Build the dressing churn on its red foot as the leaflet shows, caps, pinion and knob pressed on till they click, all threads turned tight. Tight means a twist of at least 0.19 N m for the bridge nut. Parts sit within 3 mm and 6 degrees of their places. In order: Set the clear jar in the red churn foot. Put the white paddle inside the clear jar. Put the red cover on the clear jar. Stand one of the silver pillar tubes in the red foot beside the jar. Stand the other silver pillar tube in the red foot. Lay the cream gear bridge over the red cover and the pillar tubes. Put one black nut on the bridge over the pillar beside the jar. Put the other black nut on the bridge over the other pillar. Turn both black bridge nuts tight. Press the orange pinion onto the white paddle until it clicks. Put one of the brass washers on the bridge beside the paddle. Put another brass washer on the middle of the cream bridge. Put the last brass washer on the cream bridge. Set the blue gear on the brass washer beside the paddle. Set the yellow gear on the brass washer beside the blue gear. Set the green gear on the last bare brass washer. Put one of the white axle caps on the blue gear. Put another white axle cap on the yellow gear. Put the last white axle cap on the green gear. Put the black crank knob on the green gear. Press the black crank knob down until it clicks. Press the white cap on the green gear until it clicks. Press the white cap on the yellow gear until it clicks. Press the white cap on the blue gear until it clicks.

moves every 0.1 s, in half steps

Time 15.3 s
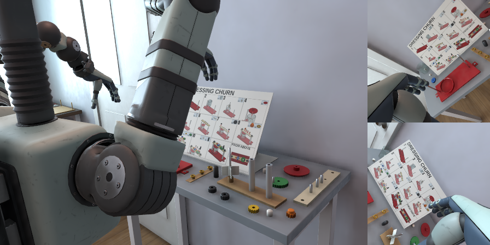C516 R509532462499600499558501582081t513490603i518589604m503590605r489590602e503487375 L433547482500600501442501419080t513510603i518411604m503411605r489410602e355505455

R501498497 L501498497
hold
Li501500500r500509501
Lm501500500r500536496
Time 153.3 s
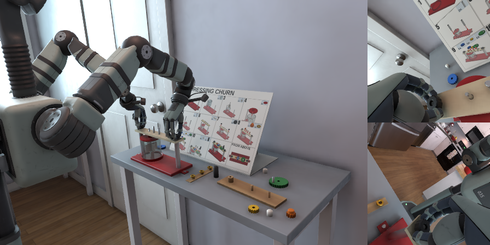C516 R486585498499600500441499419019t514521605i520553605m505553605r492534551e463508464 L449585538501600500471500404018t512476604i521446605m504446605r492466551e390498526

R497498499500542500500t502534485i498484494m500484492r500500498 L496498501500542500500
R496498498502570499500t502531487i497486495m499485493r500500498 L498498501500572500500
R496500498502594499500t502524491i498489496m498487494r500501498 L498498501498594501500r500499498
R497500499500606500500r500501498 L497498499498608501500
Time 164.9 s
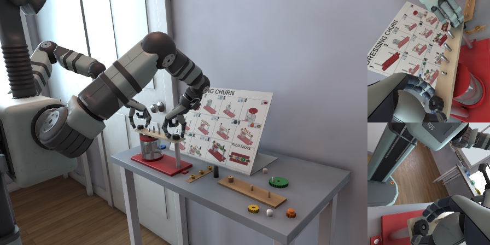C516 R486585498500600501400500509034t512516605i520563605m505563605r492534555e481508438 L448584538500600499403500476035t513485604i520437605m505437605r492466555e364504549

R498500497498392501500 L500500500502390499500
R498502497497392499500t501502500 L501502497502390499500i500501500
R496502498499402498500t501505500i500497500m500496500 L499502496502398499500t500496500i500504500m500504500
R497502499500418500500t500506499i500496500m500495500e451510564 L498502497501414497500t500495500i500505500m500505500e581508437
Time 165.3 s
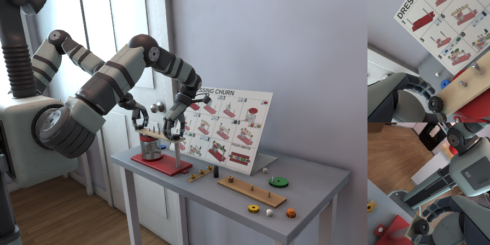C516 R486585498499600500424499435032t513518605i520562605m505562605r492534555e468508459 L449585538501600500449500414033t513484604i520438605m505438605r492466555e384496530

R497502499500448500500t500506499i500496500 L496504498501446497500i500505500m500505500
R497502499500478500500t500500499i500496500m500495500 L499502498500478500500t500496500i500505500m500505500
Rt500499500i500496500m500495500 Lt500496500i500505500m500505500
Ri500496500m500495500 Lt500496500i500505500m500505500
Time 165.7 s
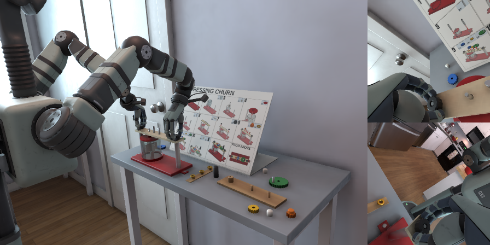C516 R486586499499600500442499419025t513520604i520558605m505557605r492534555e463508464 L449585538501600500471501404023t513480605i520444605m505444605r492466555e391498526

Ri500496500m500495500 Lt500501500i500503500m501500500
R499498498500502500500i500496500m500501500 Lt501490498i499505499m500505498r500500499
R499500498500522500500i500496500m500501500 L497500499500522500500t502477492i498511496m500511495r500500497
R497500499500552500500t500504500i499499500m500497499 L497500499500552500500t504467485i497516493m499516492
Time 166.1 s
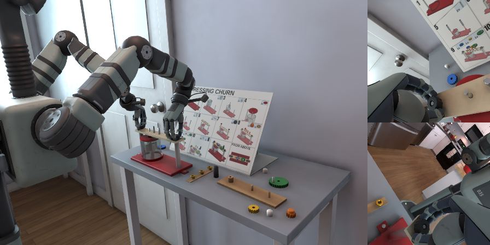C516 R486585498499600500440499420023t513518605i520554605m505555606r492534555e465509463 L449586538501600500469501405020t513478605i520445606m505445605r492466555e389497527

R497500499500578500500t501517496i498494498m500490497r500500499 L497500499498578501500t503468486
R497500499502596499500t502524493i498490496m500487495r500500497 L498500501498596501500i498517494m499516493r500500498
R496498498502604499500t503522493 L498498501497606499500r500500498e403534596
R498498497501606502500t503524492i499489496m499488495 L499498498500608500500r500500498
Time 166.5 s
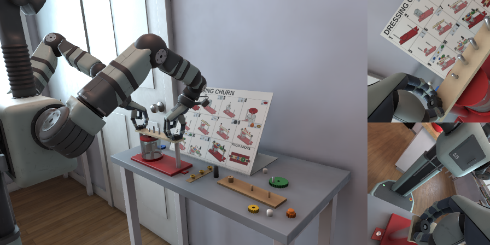C516 R486586498500600501402500479019t512521604i520552605m506553605r492534553e477508447 L449585538500600499415500448018t514477604i521446605m505446605r492466551e371500543

R499498498501606502500t504528489i498488495m499486493r500500498 L499500498500608500500
R498498497501608502500t505530488i498487495m499485493r500500498 L499500498500610500500t502468485i496516494r500500498
R498498497500612500500t505531487i497486494m499484492r500500498 L499500498497614499500
R498498497500612500500r500500498 L499500498500614500500e517536522
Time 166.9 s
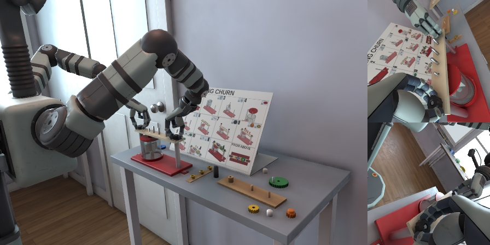C516 R486586499500600501418500557018t512522604i520552605m505553605r492534551e483506425 L449585538500600499404500526018t514477604i521446605m505446605r492466549e360509554

R498498497503610501500r500500498 L499498498500612500500r500499498
R498498497503612501500 L502500499500614500500
R498498497500612500500 L502500499500614500500
R498498497500612500500t504529487i498484494r500501499 L501500497500612500500
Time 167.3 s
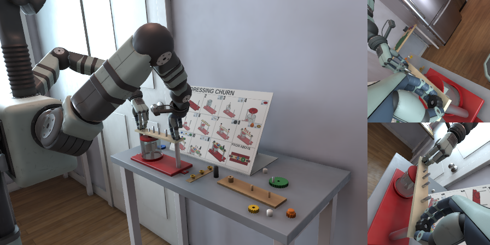C516 R486586499501600501488499599018t512523604i519553605m503554605r492534549e481503412 L449586538500600499456501590018t515476604i521446605m505446605r492465548e373512552

R498498497500610500500e464460536 L501500497500610500500t501469486i497517493r500499499
R497500495500608500500e469468562 L499500498501610502500
R498498497500600500500t502516495i498490497m501490496e472478581 L501500497503600501500t500482494i498510497m500509496
R496498498500588500500t500501500i499499500m500499500r500499500 L501500497503586501500t500499500i500501500m500501500r500501501
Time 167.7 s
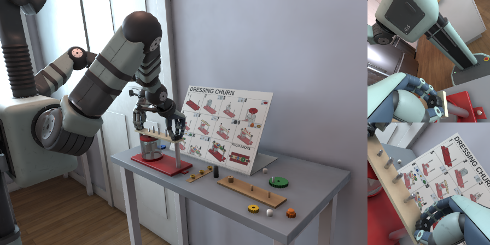C516 R486586499501600501555499583017t513524604i520554605m503554605r492535548e474496422 L449586538500600499525501597018t514476604i521445605m505446605r492464547e394513540

R496498498499550498500t499499500i499500500m500501500 L499498498501550502500t500501500i500500501m500499500
R495498496497490499500t499499500 L499498498501490502500i500500499
R497496495497440499500i500500499m500500499e546532431 L499496496503438501500t499501499i500500499m500500499
R498496497497412499500t500499500m500500499 L499494496503412501500m500500499
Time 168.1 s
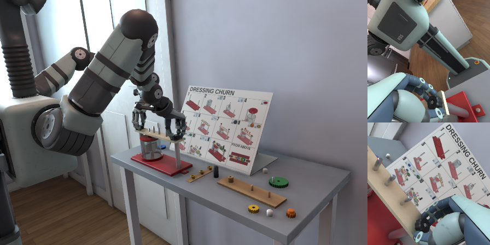C516 R486585498501600500563499578022t513522604i520557606m502556606r492534548e474496422 L449586538499600499533501594022t514478604i521443605m504443606r492465548e394513540

R496496498497398499500t500495500i500502499m499504500 L499494498503402501500t500504500i500496500m500497500
R494494499500392500500t500494500i500505499m501508499r500500504 L497494499500394500500t499507500i499493500m500493500r500501503
R494494499500388500500i500506499m502508499r500499505 L494494499500390500500r500501505
R497498499499388498500i500504500m503504500 L496498501500390500500t499503500i499497500m501496500r500500506
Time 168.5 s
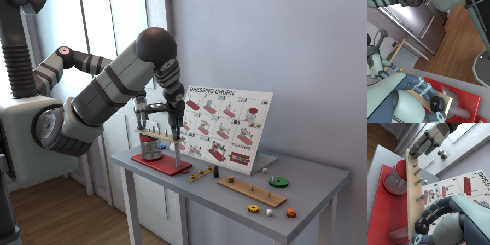C516 R485584498500600500490500599033t513517604i520562605m503563605r492533551e483507409 L449584538499600499457500590034t514484604i520437605m504438605r492466550e374511552

R500500500501388497500i500501501m502500501r500500504 L498498501502388499500t499500500m501499500e419506530
R500500500500388500500i500499501 L498500501502388499500i500501500r500500503
R499500498498388501500 L498498501502388499500
R498498497500388500500 L500498500502388499500
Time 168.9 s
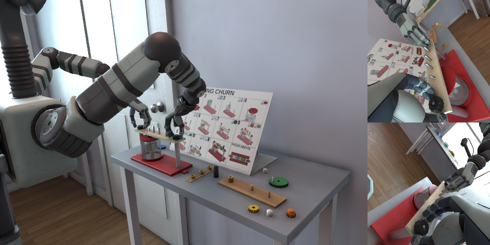C516 R486585498500600501419499559034t513516604i520563605m505563606r492533555e485508423 L449584538500600499404500529035t513485604i520437605m505437605r492466555e360510555

R498498497500388500500 L499498498502388499500
R498500497499390498500 L499498498502390499500e558456450
R496500498499392498500 L499498498502392499500
R497500499498392501500 L499500498502390499500
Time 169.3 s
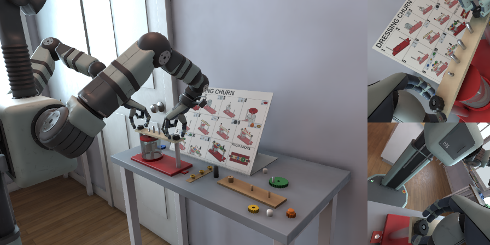C516 R486585498500600501400500490034t513516604i520563605m505563606r492533555e477507446 L449584538500600499409500459035t513485604i520437605m505437605r492466555e370501544

R499502498498394501500t500501501i500497500m500497500 L501502497502390499500t500498500i500502500m500502500
R498504497499408498500t500504501i500494500m500494500 L501504497501404497500t500495500i500505500m500505500
R496504498499428498500e456510556 L499506498501424497500i500505500
R497502499500460500500t500505500i500494500m500494500 L497502499502458499500i500505500m500505500
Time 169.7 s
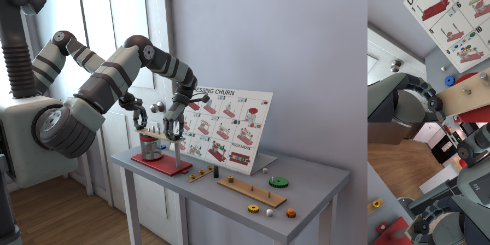C516 R486585498499600500437499423027t513518605i520558606m505558606r492533555e464508463 L449586538501600500466501406027t513481604i520441605m505441605r492466555e389498528

Rt500506500i500494500m500494500 Lt500497500i500505500m500505500
Rt500501500i500494500m500494500 Lt500497500i500505500m500505500
Ri500494499m500499499 Lt500501500i500505500m500505500
Rt500512497i499495498m500495497 Lt501492498i499504498m500504498
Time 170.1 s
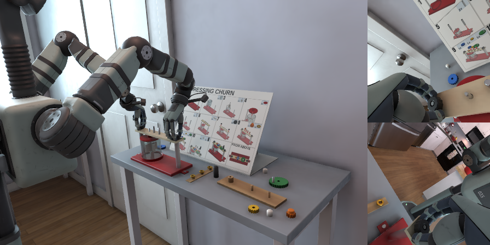C516 R486586498499600500441499419022t513519605i520553606m505554606r492533555e464509464 L449585538501600501471501404022t513480604i520445606m505445606r492466555e391498526

R497500499500508500500t502525492i498491496m500490495r500501498 L499500498498506501500t502479494i498510497m499509496r500500498
R497498499500532500500t503535485i497485494m499485493r500500497 L498500497498534501500t503468487i497515494m499514493
R496498498500562500500t504534485i498484494m499484493 L497500499500564500500i498515494m499514493r500500497
R496498498500586500500r500500498 L497500499500586500500t503469487i498517494m500516493
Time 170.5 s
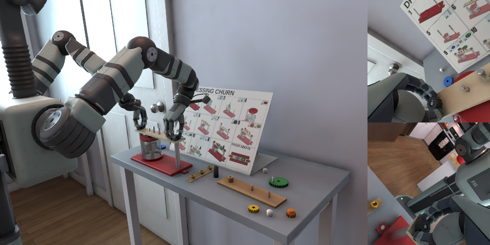C516 R486586498499600500429499430018t512522604i520553605m504553605r492534553e469509459 L449586538501600500455500411019t513477604i519446605m505446605r492466553e385497531

R496498498500600500500i497484494r500500498 L497500499498600501500r500500498
R496498498500606500500t505533485r500500498 L497500499497608499500i497516494r500500498
R496498498500608500500m500484492r500500498 L499500498497608499500t503468486r500500498
R496498498503610501500 L499500498500610500500
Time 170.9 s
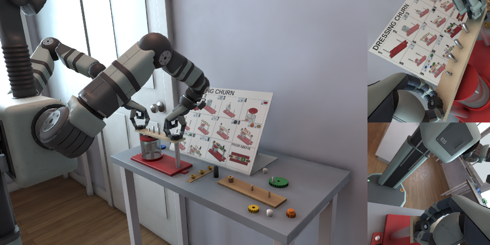C516 R486586498500600500400500507018t512522604i519552605m504553605r492534550e480507440 L449585538501600499404500473018t513478604i520447605m506446605r492466551e365503548

R496498498503612501500r500500498 L499500498500612500500r500500498
R498498497501610502500e514496402 L499500498500612500500
R499500498500610500500 L499500498500614500500
R498500497500612500500i498483493r500501499 L499500498500614500500r500499499
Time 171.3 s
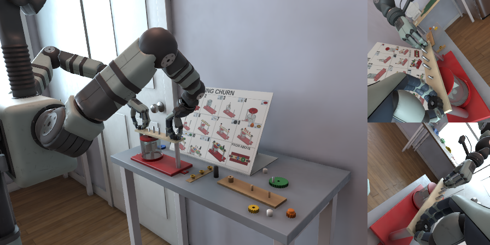C516 R486586499500600501438499578018t511523604i519553605m502553605r492534548e483505419 L449585538500600499415500553019t513478604i520447605m506446605r492466549e363511555

R498500497500612500500 L500500500500612500500
R498500497500612500500e480478480 L500500500500612500500
R498500497500612500500 L500500500500612500500
R498500497500610500500t507531486m502483492r500501499e463458549 L500500500501610502500t502469486r500499499
